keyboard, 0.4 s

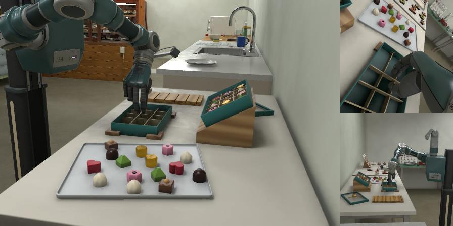R -79 294 1029, 0 100 -1, -19 -1 -98, 20, tips 15 29 124, 24 64 125, 6 64 125, -10 41 66, -21 39 60. Base. Camera 352, 1 29 96, 100 -3 0

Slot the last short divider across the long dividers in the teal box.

> r14 w61 q15
